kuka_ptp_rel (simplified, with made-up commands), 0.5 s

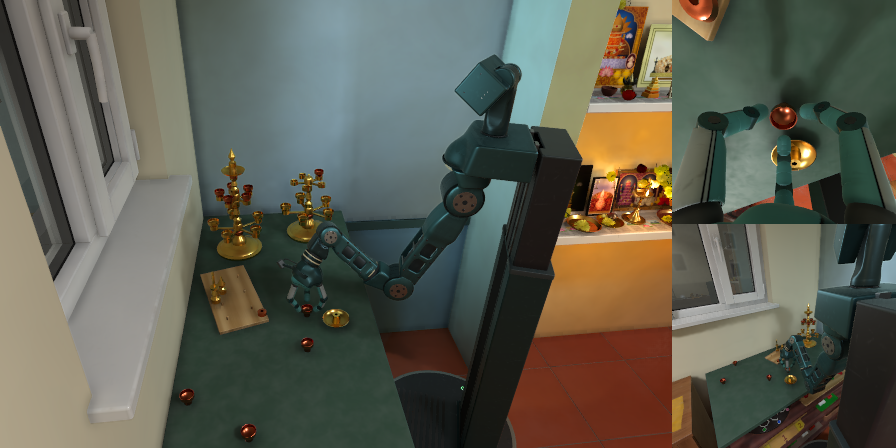R joints -8 18 115 24 -99 153, 482 99 45, 0 0 -100, -70 -71 0, 44, tips 0 -30 152, 26 15 153, -26 15 152. Torso joints 561. Base. Camera 184 1200 1019, 17 -84 -51, -98 -21 3

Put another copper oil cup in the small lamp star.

PTP_REL {A1 -0.01, A2 -0.98, A3 -1.14, A4 -0.11, A5 1.96, A6 -0.85}
GRIP(17.0)
SET_thumb({thumb_x 0.0, thumb_y 4.5, thumb_z 0.0})
SET_index({index_x -5.2, index_y -3.0, index_z -0.8})
SET_middle({middle_x 5.1, middle_y -3.1, middle_z -0.8})
